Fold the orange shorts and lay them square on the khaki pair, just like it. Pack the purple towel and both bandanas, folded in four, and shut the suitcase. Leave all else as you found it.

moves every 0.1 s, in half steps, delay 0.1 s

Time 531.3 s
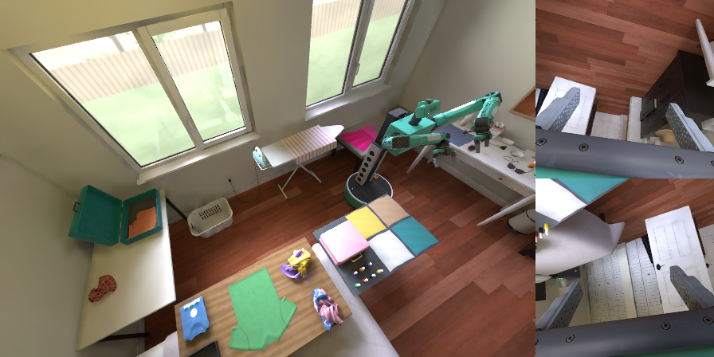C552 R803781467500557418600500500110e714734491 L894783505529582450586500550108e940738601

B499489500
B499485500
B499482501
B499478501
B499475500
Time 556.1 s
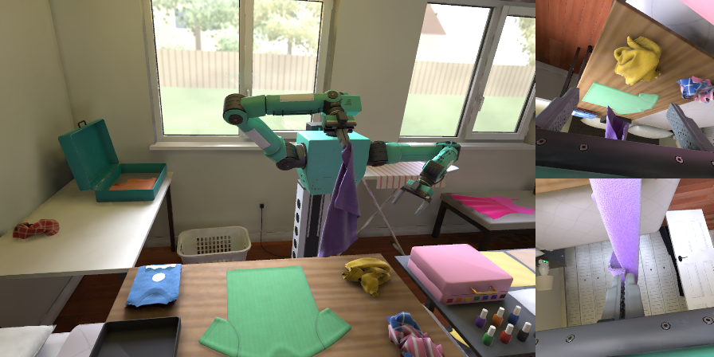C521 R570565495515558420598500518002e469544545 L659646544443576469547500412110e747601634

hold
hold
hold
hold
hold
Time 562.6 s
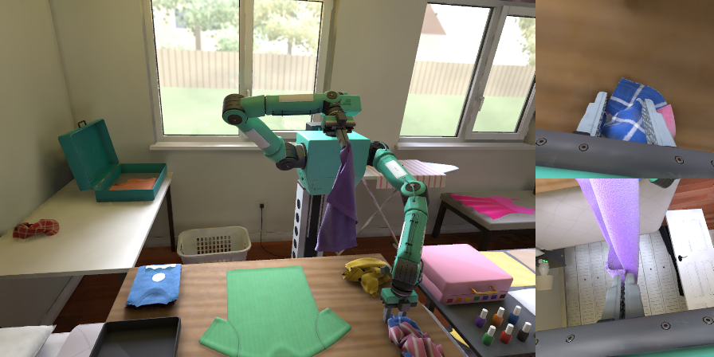C521 R569565496515558420598500518002e469544546 L621709447500600500599500511044e656621528

hold
hold
hold
hold
L501506504500500502490
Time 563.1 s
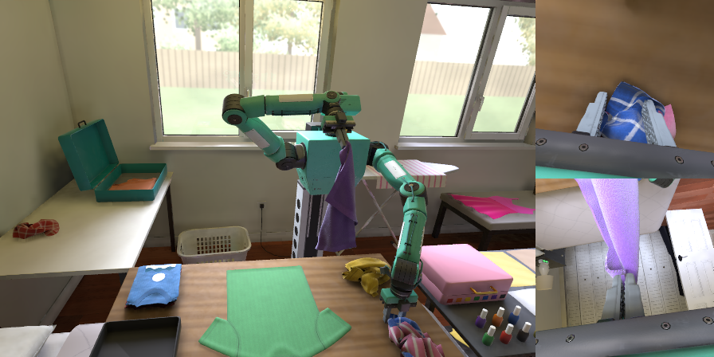C521 R569565496515557420598500518002e469544546 L621709447501600500599499511044e656621528

L501504504500500502490
L501504504500500502490
L499504504500500502493
hold
L499504504500500502491
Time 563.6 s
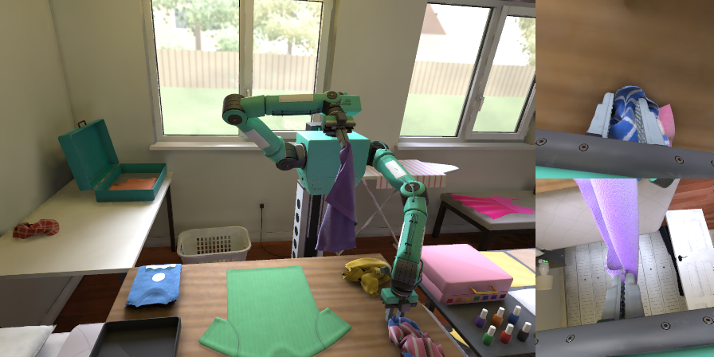C521 R570565496515558420598500518002e469544546 L622709447501600500599499511028e656621528

L499504504
L499504504500500502493
hold
L501504504500498502495
hold
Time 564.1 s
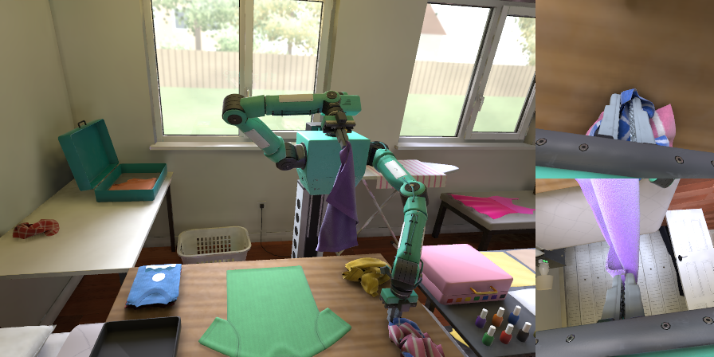C521 R569565496515557420598500518002e469544546 L621709447501600500599499511012e656621528

R502498502
hold
hold
hold
hold
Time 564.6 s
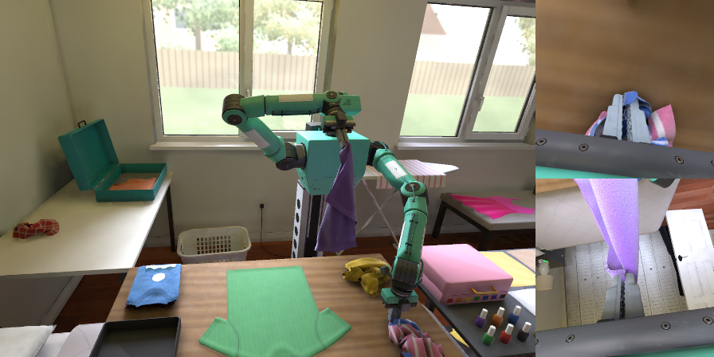C521 R569565496515557420598500518002e469544546 L621709447500600500599500512006e656621528

hold
hold
hold
hold
hold
hold
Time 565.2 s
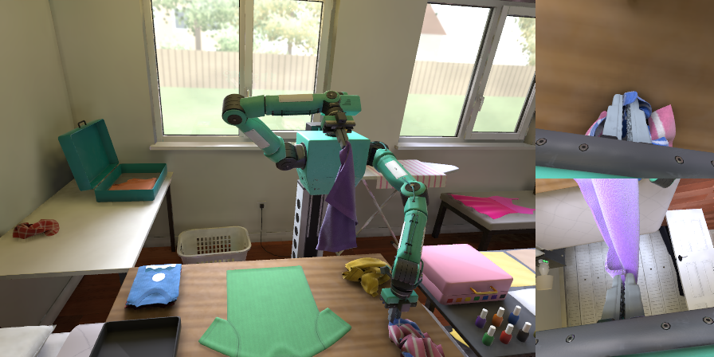C521 R569565496515557420598500518002e469544546 L621709447500600500599500512006e656621528

hold
hold
hold
hold
hold
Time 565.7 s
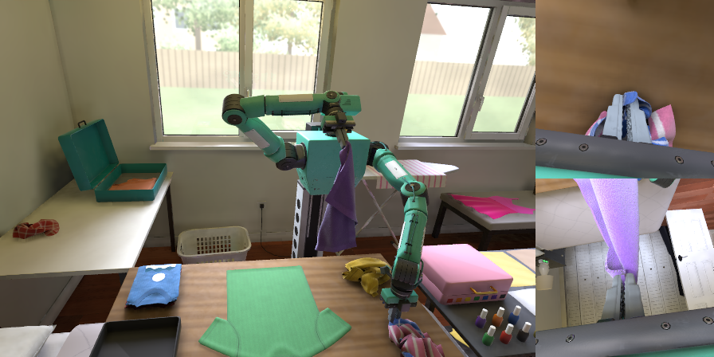C521 R569565496515557420598500518002e469544546 L621709447500600500599500512006e656621528

hold
hold
hold
hold
hold
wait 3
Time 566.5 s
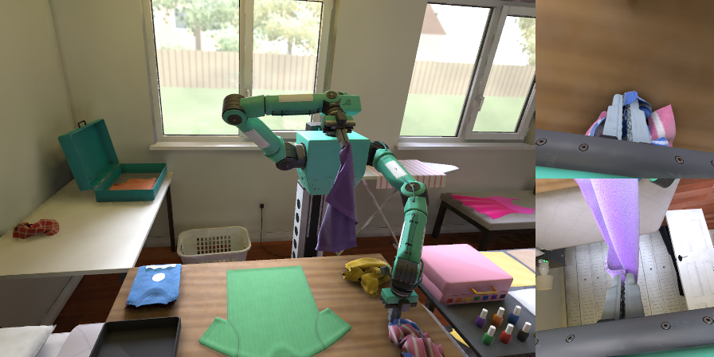C521 R569565496515557420598500518002e469544546 L621709447500600500599500512006e656621528

hold
hold
hold
hold
hold
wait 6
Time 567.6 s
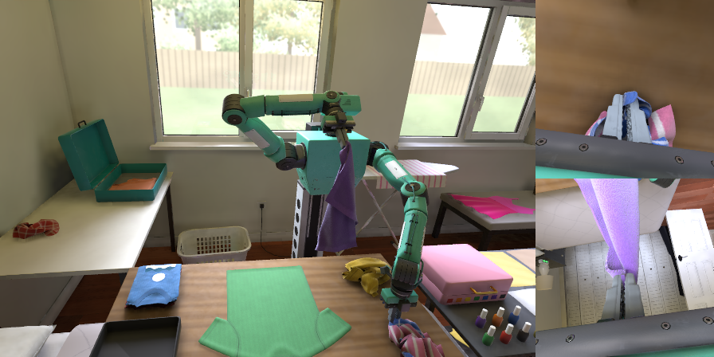C521 R569565496515557420598500518002e469544546 L621709447500600500599500512006e656621528

hold
hold
hold
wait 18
L499482512498500500500
L500462520496500499500
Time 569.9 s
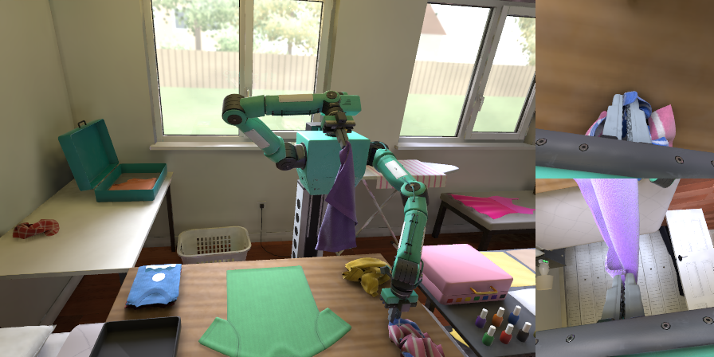C521 R569565496515557420598500518002e469544546 L621709447500600500599500512006e656621528

L503444523496500501495
L503442525496500501500e538446502
L501442523496500501500
L499442522496502499500
L504434519494500499500
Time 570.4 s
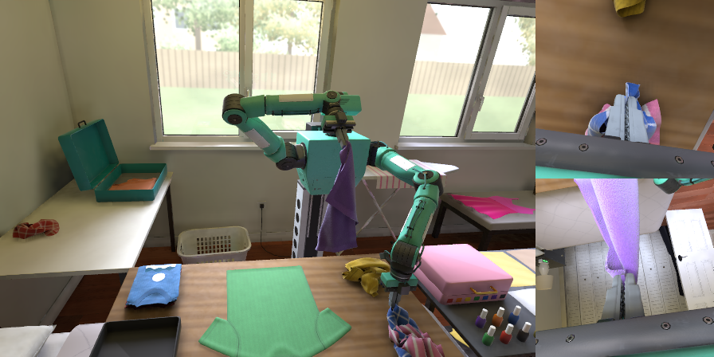C521 R569565496515557420598500518002e469543546 L621696453500600495599500511002e667608528

L506424518494500499500
L509418516492500500500e528442510
L508418518492500500500e526438514
L506418518492500500500e523442515
L507424516494500499500e519454515
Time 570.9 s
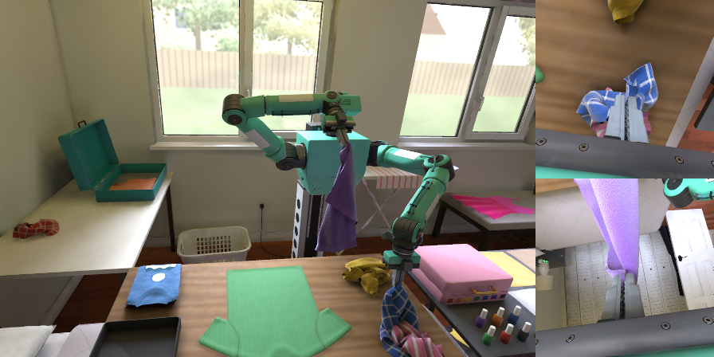C521 R569565495515558420598500518002e469544546 L622679457501599489599500511002e676592531

L504452509496500499500e510474508
L503482505
hold
hold
hold
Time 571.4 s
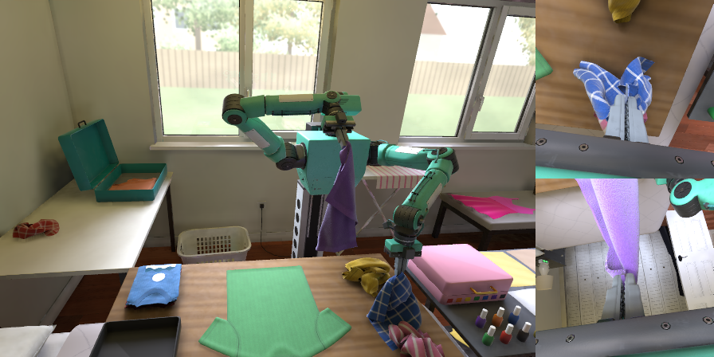C521 R569565495515558420598500518002e469544546 L623669458502599486599500511002e679585534

hold
hold
hold
hold
hold
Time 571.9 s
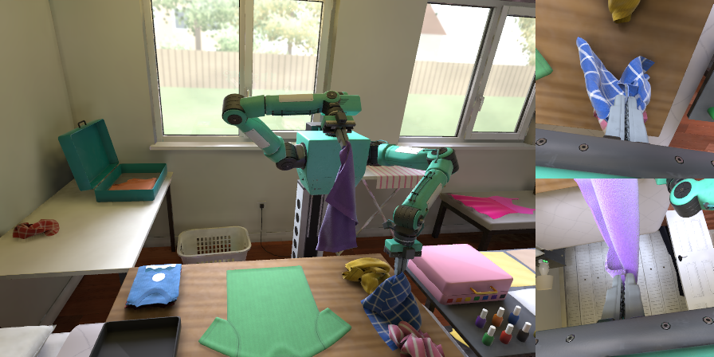C521 R569565496515558420598500518002e469544546 L623668458502599486599500511002e679585534

hold
hold
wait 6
L501492504
L505464507496500499500
L510430510492500500500
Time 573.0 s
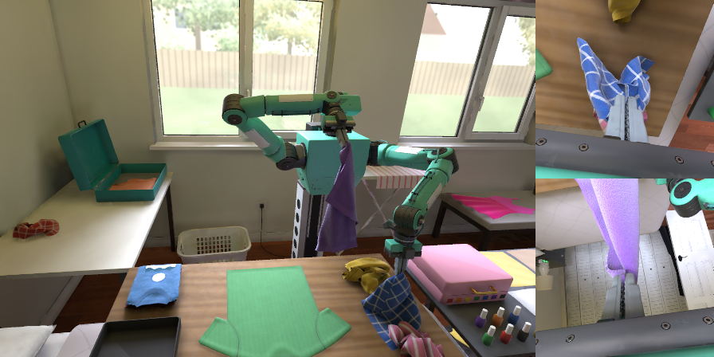C521 R569565495515558420598500518002e469544546 L623668458502599486599500511002e679585534

L513412513492500500500e518450520
L513412513492500500500e517448524
L512412513492500498500
L512414513492500498500
L512412513492500498500
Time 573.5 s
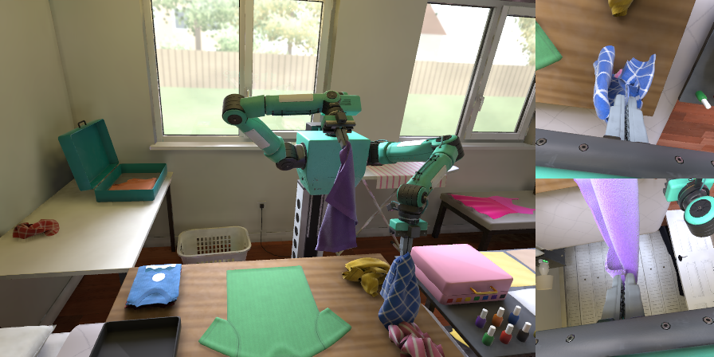C521 R569565496515557420598500518002e469544546 L625650461502598480599500511002e685572540

L513414513492498500500e514456528
L518416520488498499500
L523420528482498498500
L526420530480498498500
L528420531482498498500e528456547
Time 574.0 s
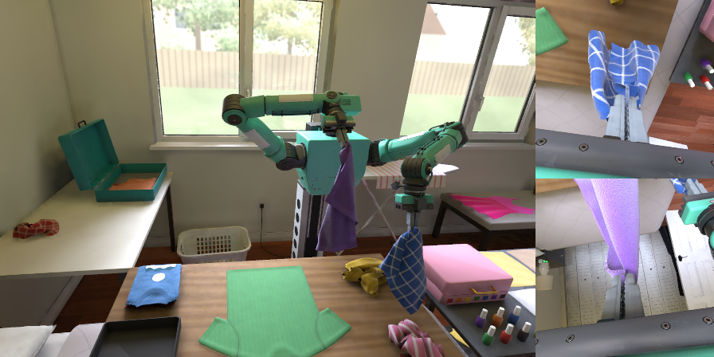C521 R569565495515558420598500518002e469544546 L629626465504595469599500512002e691560549

L526422528482498496500e526456549
L526420530482498496500e526460549
L526420530480498498500e528466549
L526420530480498498500e528470551
L526420530480498498500e524472548
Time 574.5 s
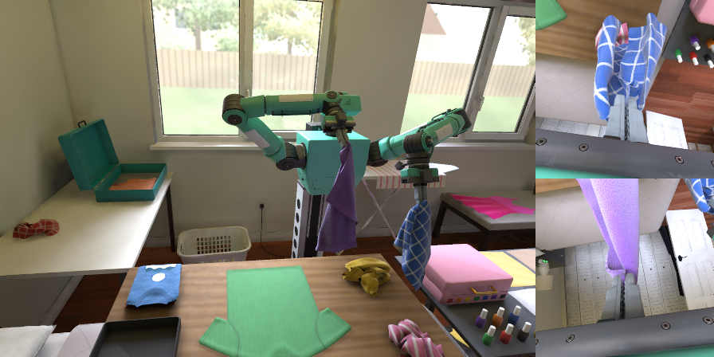C521 R569565495515558420598500518002e469544546 L635608472506589455599500514002e699549563

L525424528484498498500e521476546
L516450518490498498500
L504482509496500499500
hold
L500500500
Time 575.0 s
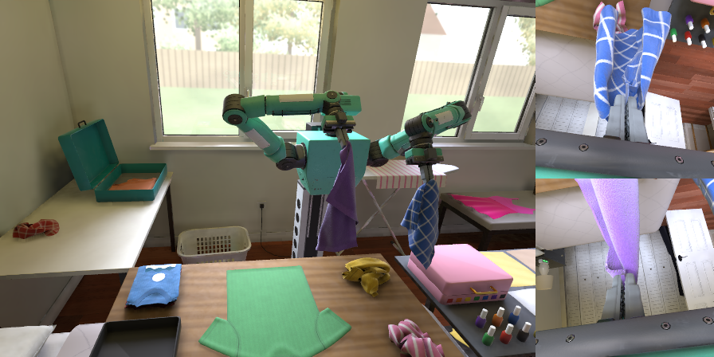C521 R570565496515557420598500518002e469544546 L641591478509582444599500515002e703544573

hold
hold
hold
hold
hold
